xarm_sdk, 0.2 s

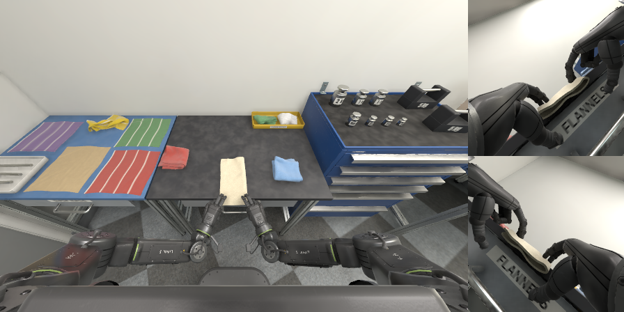R 407 -53 786, 76 30 -58, 54 22 82, 57, tips 13 4 105, 21 74 105, 5 74 105, -8 34 56, -17 33 50. L 407 52 786, 76 -30 -58, -54 21 -82, 58, tips 13 -4 104, 20 -74 105, 5 -74 105, -8 -34 55, -18 -33 50. Base. Head 0 50. Camera 129 0 1448, 64 0 -77, 0 -100 0
right.set_servo_cartesian([407.1, -53.5, 786.2, 125.4, 0.1, 111.9])
right.set_gripper_position(606)
right.move_thumb(12.9, 4.2, 104.9)
right.move_index(20.6, 74.2, 105.3)
right.move_middle(5.4, 74.4, 105.5)
right.move_ring(-8.3, 33.7, 55.7)
right.move_little(-17.5, 32.8, 50.1)
left.set_servo_cartesian([407.4, 51.9, 786.3, -125.4, -0.1, -111.5])
left.set_gripper_position(608)
left.move_thumb(12.5, -4.1, 104.4)
left.move_index(20.0, -74.2, 105.2)
left.move_middle(5.4, -74.5, 105.4)
left.move_ring(-7.9, -33.7, 55.2)
left.move_little(-17.9, -33.0, 49.7)
base.move(0.0, 0.0, 0.0)
head.move(-0.1, 50.1)

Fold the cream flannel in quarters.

right.set_servo_cartesian([408.5, -52.1, 783.7, 120.1, 0.1, 112.4])
right.set_gripper_position(596)
right.move_thumb(12.9, 4.1, 104.9)
right.move_index(19.6, 73.2, 105.3)
right.move_middle(5.4, 73.0, 106.1)
right.move_little(-17.2, 32.8, 50.2)
left.set_servo_cartesian([407.8, 50.6, 783.8, -120.1, -0.1, -112.0])
left.set_gripper_position(583)
left.move_thumb(12.6, -3.9, 104.4)
left.move_index(20.0, -72.2, 105.3)
left.move_middle(5.4, -71.4, 105.3)
left.move_ring(-7.9, -33.8, 55.3)
left.move_little(-17.5, -33.3, 49.3)
base.move(0.0, -0.1, 0.0)
head.move(0.0, 50.1)
